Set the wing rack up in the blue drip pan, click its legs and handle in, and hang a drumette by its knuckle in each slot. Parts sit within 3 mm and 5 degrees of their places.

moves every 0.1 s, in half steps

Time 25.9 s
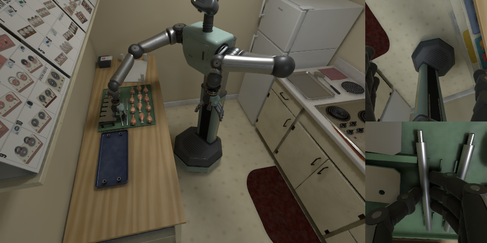C547 R385770509499600500594501534008t500486645i523512647m500512647r477511647e425661562 L543694447500600499406500534126t500576645i523426647m500426647r477426647e615614441

Rt500503499i500498499m500498499r500499499
Rt500506497i500496498m500497498r500497498
Rm500496499
Rt500506497m500495498r500496498
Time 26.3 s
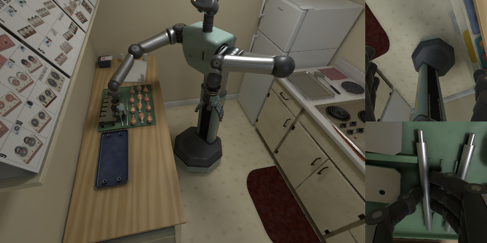C547 R384770509499600500594501534007t500487645i523512647m500512647r477512647e425661562 L543694447500600499406501534126t500576645i523426647m500426647r477426647e615614441

Ri500495499m500495499
hold
hold
hold
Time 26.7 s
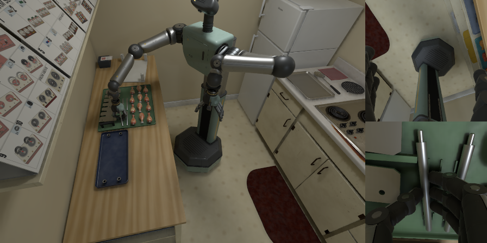C547 R385770509499600500594501534006t500487645i523511647m500511647r477511646e425661562 L543694447500600499406501534126t500576645i523426647m500426647r477426647e615614441

R501494503
R501492503
R502490504500506500500
R507492504500512500500
